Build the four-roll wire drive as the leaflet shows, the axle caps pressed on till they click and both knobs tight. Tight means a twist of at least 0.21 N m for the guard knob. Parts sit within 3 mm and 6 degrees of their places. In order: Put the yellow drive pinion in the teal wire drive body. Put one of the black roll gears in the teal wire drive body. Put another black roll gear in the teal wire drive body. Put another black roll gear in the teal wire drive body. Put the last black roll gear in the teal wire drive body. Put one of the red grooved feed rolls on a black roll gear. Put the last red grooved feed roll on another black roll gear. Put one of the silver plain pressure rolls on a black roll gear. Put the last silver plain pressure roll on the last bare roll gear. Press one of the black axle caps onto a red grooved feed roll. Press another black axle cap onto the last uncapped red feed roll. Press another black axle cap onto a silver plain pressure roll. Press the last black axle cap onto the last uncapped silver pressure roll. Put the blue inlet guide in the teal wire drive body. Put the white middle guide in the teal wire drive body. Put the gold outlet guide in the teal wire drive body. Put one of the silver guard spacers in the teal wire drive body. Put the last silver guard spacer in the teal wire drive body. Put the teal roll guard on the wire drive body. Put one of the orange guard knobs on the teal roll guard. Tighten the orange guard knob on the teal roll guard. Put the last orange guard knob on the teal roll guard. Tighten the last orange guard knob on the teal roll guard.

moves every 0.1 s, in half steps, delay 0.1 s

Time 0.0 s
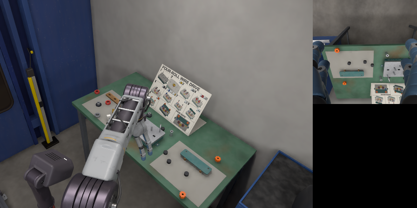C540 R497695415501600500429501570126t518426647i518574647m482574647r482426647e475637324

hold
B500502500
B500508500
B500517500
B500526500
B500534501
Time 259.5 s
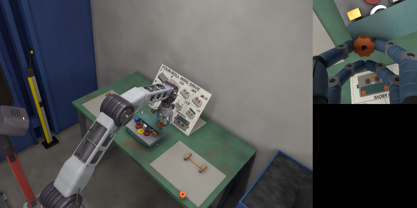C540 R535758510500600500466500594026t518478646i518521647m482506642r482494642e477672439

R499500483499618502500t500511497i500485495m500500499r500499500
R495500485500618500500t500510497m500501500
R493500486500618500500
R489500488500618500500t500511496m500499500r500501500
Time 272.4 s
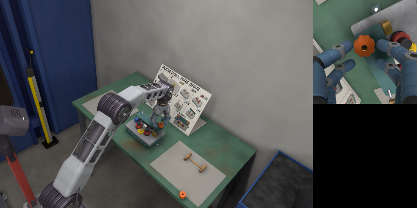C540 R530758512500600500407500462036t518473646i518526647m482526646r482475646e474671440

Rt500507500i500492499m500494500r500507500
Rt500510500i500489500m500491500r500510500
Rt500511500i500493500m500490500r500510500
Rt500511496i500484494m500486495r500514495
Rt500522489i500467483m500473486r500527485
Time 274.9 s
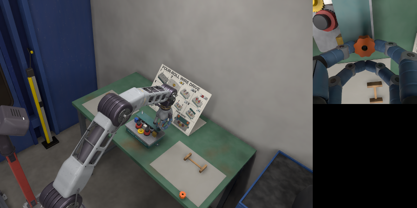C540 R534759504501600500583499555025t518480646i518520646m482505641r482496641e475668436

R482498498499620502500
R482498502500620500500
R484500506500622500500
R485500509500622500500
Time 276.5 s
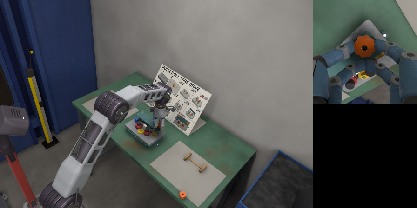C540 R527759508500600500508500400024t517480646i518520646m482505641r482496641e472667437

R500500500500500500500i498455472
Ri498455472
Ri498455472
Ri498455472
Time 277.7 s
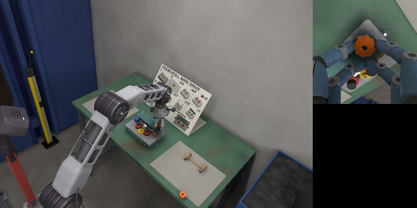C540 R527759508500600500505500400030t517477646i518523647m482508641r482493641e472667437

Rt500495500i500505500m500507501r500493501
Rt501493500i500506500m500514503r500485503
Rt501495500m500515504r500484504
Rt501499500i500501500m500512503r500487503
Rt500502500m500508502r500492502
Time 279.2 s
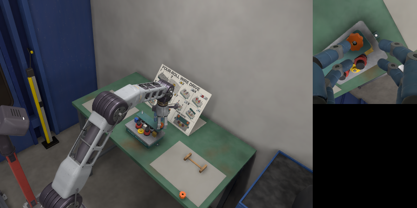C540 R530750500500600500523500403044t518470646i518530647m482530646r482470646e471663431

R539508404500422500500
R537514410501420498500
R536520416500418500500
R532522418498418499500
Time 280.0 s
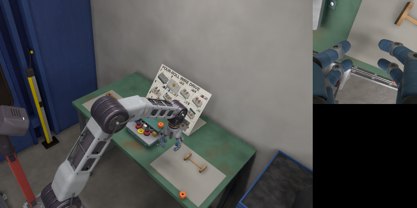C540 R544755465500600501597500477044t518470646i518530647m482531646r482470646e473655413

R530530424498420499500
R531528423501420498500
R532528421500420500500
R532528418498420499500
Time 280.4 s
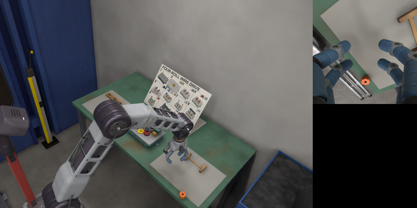C540 R550761449500600501594500533044t518470646i518530647m482531646r482470646e477654407

R533532416498420499500
R535532413501420498500
R538534408500420500500
R538534405498422499500
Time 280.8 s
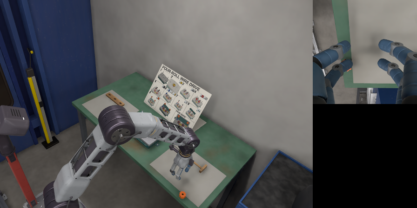C540 R556767431500600501561500579044t518470646i518530647m482531646r482470646e481655401

R533532416498438499500
R526526434499454497500
R518520457498472499500
R510514473498484499500
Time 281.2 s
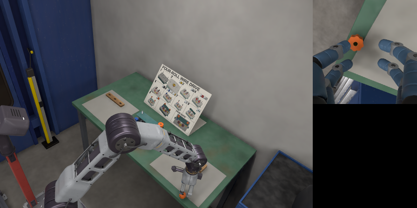C540 R563773414500600501521499598044t518470646i518530647m482531646r482470646e487658394

R506510487500492500500
hold
hold
hold
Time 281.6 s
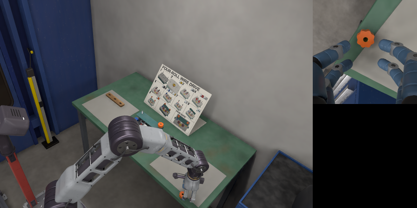C540 R564775410500600500513500599044t518470646i518530647m482531646r482470646e489659393

R498508503498502499500t500501500i500498500m500498500r500501500
R495518504t500502499i500496499m500496499r500504499
R496526502500502500500t500511498i500483496m500484496r500516496
R500526500500502500500t500502500i500499500m500498500r500502500
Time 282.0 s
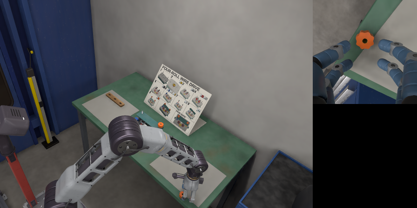C540 R564777411500600500513500599042t518471646i518529646m482529646r482471646e489659394

R500522500t500506499i500490498m500490498r500509498
R499516502t500496501i500508502m500506502r500494502
R500510500t500497501
Ri500508502m500507502
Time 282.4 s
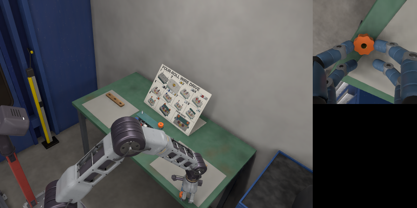C540 R563781411500600500514500599030t518476645i518522645m482521645r482479645e491661394

Ri500503501r500497501
hold
Rt500501500i500498500m500498500r500501500
Rt500505500i500494500m500494500r500505500
Rt500508500i500491500m500491500r500509500
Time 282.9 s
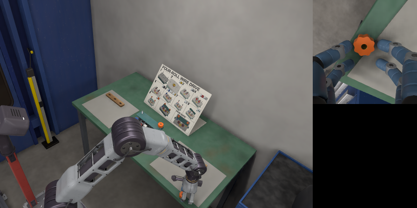C540 R563782411500600500514500599038t518473646i518528647m482526647r482473647e491661394

Rt500510500i500489500m500495500r500510500
Rt500505500i500494500m500495500r500505500
Rt500501500i500497499m500499500r500501500
Rt500513494i500479491m500482493r500516493
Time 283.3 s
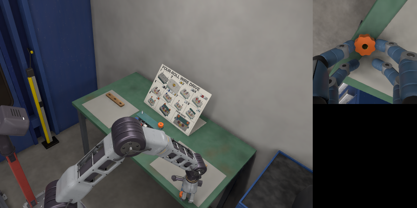C540 R563782411500600500514500599028t518479647i518523648m482519647r482482647e491661394

Rt500525488i500464481m500468483r500531483
Rt500533483i500455473m500460475r500539475
Rt500532483i500455473m500472481r500527482
Rt500532483r500527482
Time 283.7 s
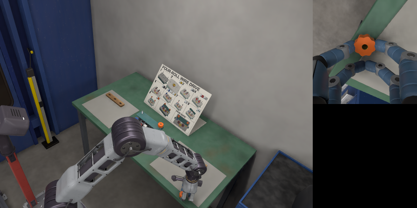C540 R563782411500600500514500599025t518480646i518521646m482505641r482495641e491661394

Rm500473483r500527483
Rt501531484
R499496502
R497482505500498500500
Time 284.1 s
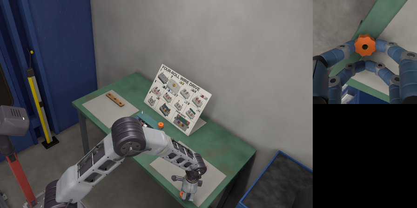C540 R563782411500600500514500599025t518480646i518521646m482505641r482495641e491661394

R492468516500494500500t500530485i500456475m500474483r500526484
R477464547500482500500
R459466578500468500500t499529485i500457476m500475484r500525484
R447468599500456500500
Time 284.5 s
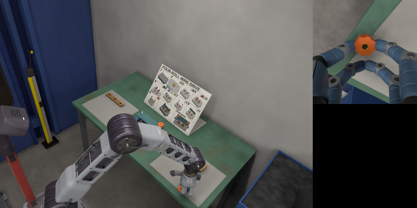C540 R560776417500600500505500600025t519480646i518521647m482505641r482495641e488659395

R445468607500448500500t500529486i500458477m500476485r500524485
R442468610500442500500
R442468610500436500500t500528486r500523485
R444468612502432501500i500459477
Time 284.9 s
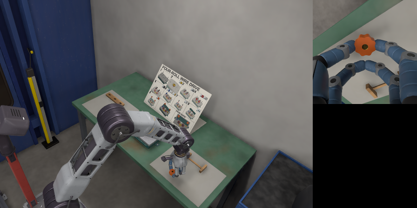C540 R549769440501600499468501595025t519480646i518521647m482505641r482495641e479655404

R444468612501430503500m500477486
R442468610500428500500
R441468612500428500500
R441468612502426501500
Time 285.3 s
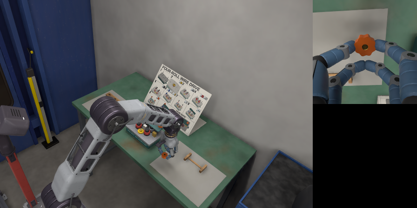C540 R538763463501600499426501567025t518480646i518521646m482505642r482495641e473654412

R442468610502424501500
R442468610502424501500
R442470610499426502500
R442470610500428500500
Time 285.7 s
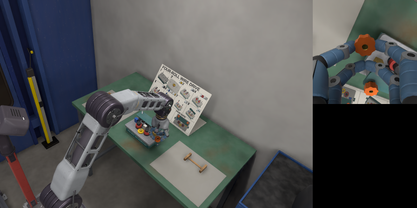C540 R526756486501600500402501519025t518480646i518521646m482505642r482495641e468656422

R442468610502428501500
R442468610502430501500
R442470610502434501500
R441474612502438501500
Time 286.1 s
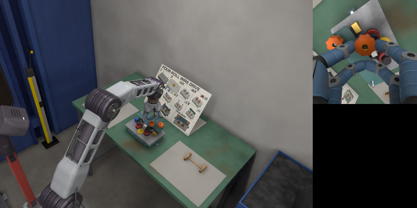C540 R515750509501600499405500469025t518480646i518521646m482505642r482495641e464660433

R442480610500442500500
R446496605500450500500
R452508593502458501500
R466524566502472501500
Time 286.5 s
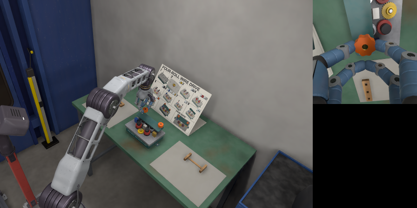C540 R504747532500600499424500435025t518480646i518521646m482505642r482495641e462670447

R480530537502486501500
R493528515500494500500
R499522504
R500512500
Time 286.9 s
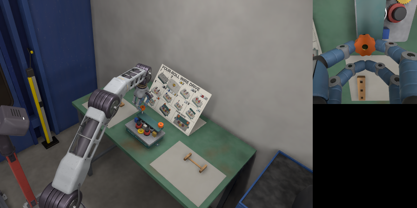C540 R500752539500600499431500427025t518480646i518521646m482505642r482495641e461678454

hold
hold
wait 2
R500502500
R500506500
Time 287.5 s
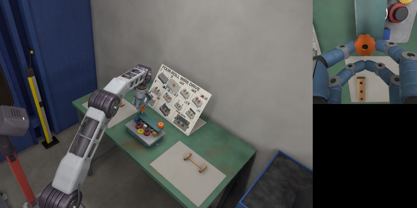C540 R500753539500600499431500427025t518480646i518521646m482505642r482495641e461678454

R500508500
R500510500
R500510500
R500512500
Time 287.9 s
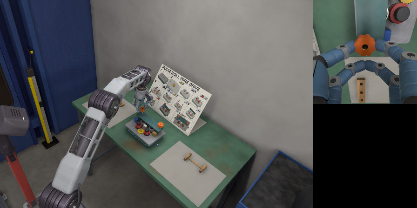C540 R500755539500600499431500427025t518480646i518521646m482505642r482495641e461678455

R500510500
R500510500
R500510500
R500510500
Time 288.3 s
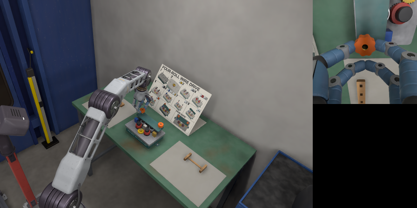C540 R500757539500600499431500427025t518480646i518521646m482505642r482495641e461678455

R500506500
hold
Ri499458477m500476485
hold
R500506500502504501500t501522491i499467485m500481489r500518489
R502504501502518501500t500508498i500488497m500493497r500507497
R505504503500538500500t500501500i500499500m500499500r500501500
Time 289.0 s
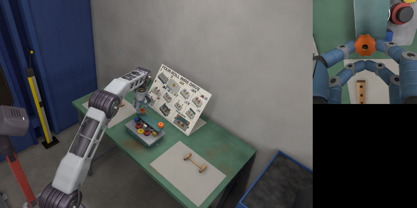C540 R501757539500600500431500428025t518481646i518521646m482505642r482495641e461678455

R510504507499572502500
R515504507499604502500
R518504505499620502500t500502499
R519504500500622500500
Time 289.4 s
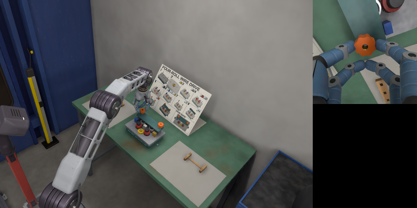C540 R502757540500600500406500467028t518479646i518523647m482507643r482494643e462680456

R519504496500622500500t500503499i500496499
R517502492499622502500t501501500m500506504r500493504
R517502489499622502500t501504499i500492498m500501502r500498502
R513500487500622500500t501508498i500487496m500496499r500504499
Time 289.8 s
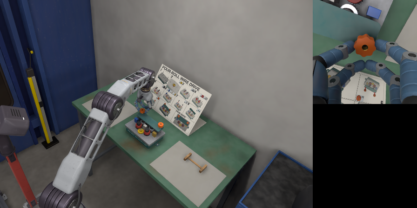C540 R506758539500600500413500550028t518478646i518523647m482507643r482493643e465682456

R510500485500622500500t500510497i500485495m500491496r500509496
R506500483499622502500t500508497i500488496m500495497r500506497
R503502481499622502500t500506498i500491497m500499499r500501499
R499500480500622500500t500505498i500493498m500501500r500499500
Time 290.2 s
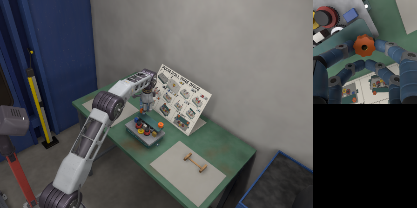C540 R508758536500600500482500598027t518479646i518521646m482506644r482494643e465680454

R493500481500622500500t500505499m500501501r500499501
R489500483500622500500t500507498i500491497m500498500r500502500
R487500487499622502500t500508498i500489497m500496499r500504499
R485500490499622502500
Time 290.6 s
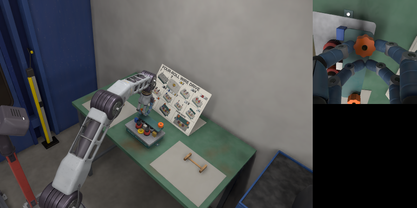C540 R507758532500600501563499577027t518478646i518522646m482508644r482492644e464675451

R483500494499622502500t500506498i500491497m500499499r500501499
R481500497500622500500t500505498i500494498m500501500r500499500
R480500501500622500500t500504499i500495499m500502501r500498501
R481500507499622502500t501503499m500502501r500498501
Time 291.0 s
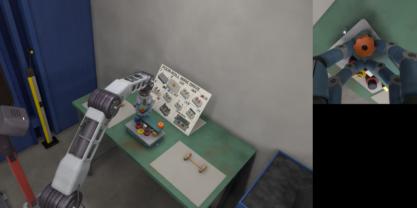C540 R504758531500600501600500502027t518478646i518522646m482507644r482493644e462672449

R483502511499622502500t501506499i500492498m500499500r500501500
R485502512499622502500
R487500516500622500500t500505498m500499499
R492500519500622500500t500503498i501493498m500501500r500499500
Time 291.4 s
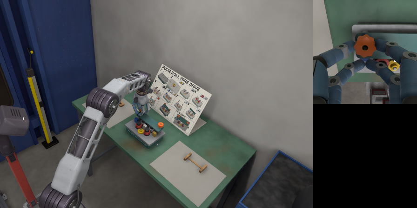C540 R500758533500600500566500425028t518479647i518522647m482508645r482492644e460673450

R497502519499622502500t500502499i501495499m500502501r500498501
R500502519499614502500i501495499m500503501r500497501
R500500512500574500500t500505499i501491498m500498499r500502499
R499500504t500507498i501489497m500496498r500505498
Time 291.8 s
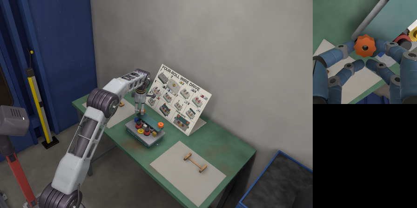C540 R499758536500600500487500401028t518479646i518523647m482509645r482491645e460676453

R500500500500504500500i501489497m500495498
Ri501490497m500497499r500502499
Rt500505499i501491498m500499500
R500500500500498500500t500504499i501494498r500499500
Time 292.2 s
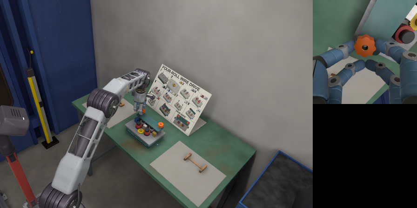C540 R499758537501600500475500403027t518479646i518522647m482507644r482493644e460676453

R499500497500482500500t500501500i500498500m500499500r500501500
R499500494500462500500t500500499i500501500m500500499r500501500
R500500488500428500500t500499500m500501500r500500499
R503502485500398500500t500499500i500501500r500499500
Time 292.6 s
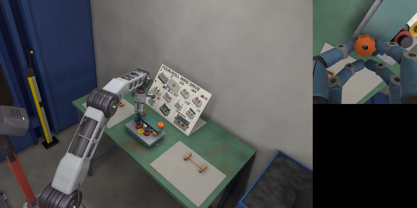C540 R499758536501600500493500400030t518478646i518524647m482507644r482493644e460675453

R506500483500382500500t500499500i500501500m500502500r500498500
R509500482500378500500t500497500i500503500m500504500r500496501
R513498484503378499500t500494500i500505500m500510501r500491501
R515500488503378499500t500496500m500514502r500486502
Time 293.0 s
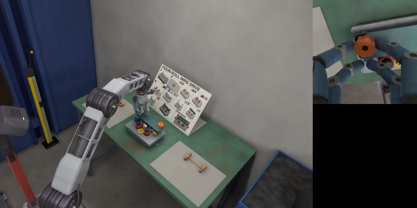C540 R500758532500600500569500428034t518476646i518526647m482510644r482490644e460673450

R519500493501378498500i500501500m500513502r500486502
R518502498500378500500t500501500m500509501
R519500500500378500500i500498499m500505501r500494501
R518500505500378500500i500498499
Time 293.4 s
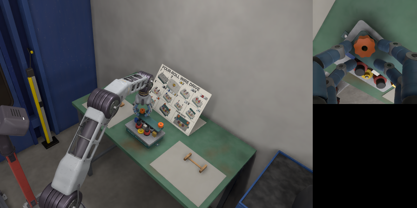C540 R504758531500600501600500506039t518473646i518528647m482524646r482476646e462673449

R517500506501378498500t500501500
R517502511501378498500i500499500m500501500
R512500515501378498500
R508500517500378500500
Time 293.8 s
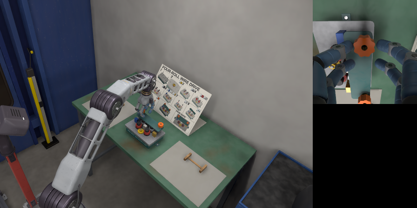C540 R508758533500600501560499580036t518474646i518526646m482525646r482474647e464675451

R502498518500378500500
R501502520501378498500
R497500519501378498500
R494500517500378500500
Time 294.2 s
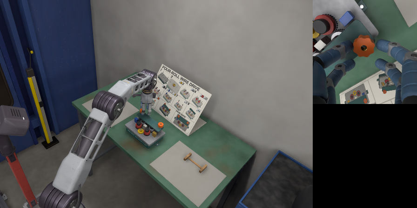C540 R508758537500600500478499598036t518474646i518526646m482526646r482474647e465679454

R490500515500380500500
R487500513501380498500
R483500508501378498500
R481502507500378500500
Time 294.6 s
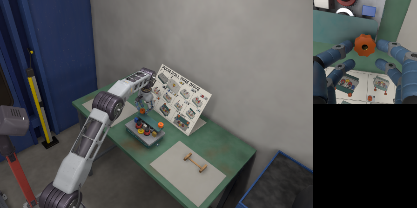C540 R506758540500600500412500547036t518474646i518526646m482526646r482474647e465682456

R480500501500378500500
R481500497500378500500
R483498494501378498500
R485500493503386499500
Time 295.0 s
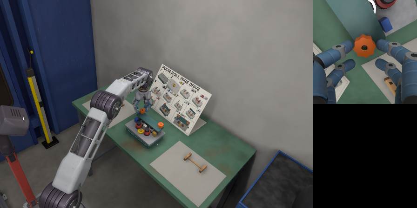C540 R502758540500600499407500463036t518474646i518526646m482526646r482474647e463681456

R490500493500426500500
hold
R500500500500496500500
hold
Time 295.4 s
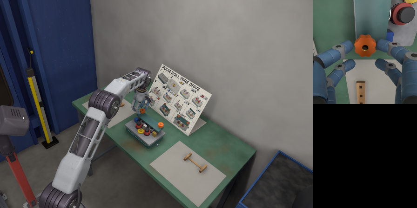C540 R501758539500600499432500427036t518474646i518526646m482526646r482474647e461679455

hold
Rt500501500i500499500m500499500r500502500
Rt500504500i500495500m500495500r500505500
Rt500504500
Rt500504500r500505500
Rt500504500i500501500m500496500r500504500
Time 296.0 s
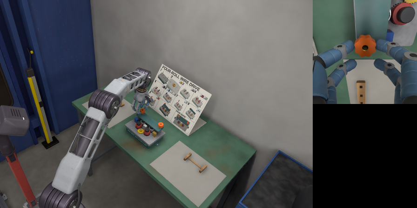C540 R501758539500600500432500427031t518477646i518524647m482523646r482478647e461678455

Rt500511496i500483494m500484494r500516494
Rt500522490i500466484m500469485r500531484
Rt500527486i500458477m500464479r500536478
R500498500500502500500t500524489i500463482m500479489r500521488
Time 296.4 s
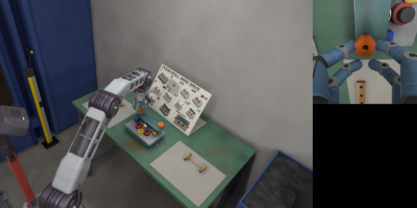C540 R501758539500600500432500427026t518480646i518522646m482508641r482493642e461678455

R501498503500518500500t500523490i500465484m500483492r500517492
R504498505500538500500t500521492i500468486m500486494r500514494
R510498507500572500500t500519493i500471488m500488495r500512495
R515498507500602500500t500517494i500473490m500491496r500510496
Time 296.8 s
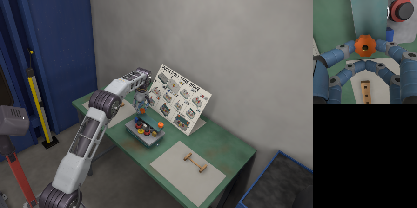C540 R501758539500600500423500436025t518480646i518522646m482506641r482495641e462679455

R518500505499620502500t500515494i500477491m500494497r500507497
R518500502499622502500t500512495i500480493m500497498r500504498
R518500498499622502500t501511497i500484495m500499500r500501500
R519500493500622500500t501509497i500486496m500501501r500499501
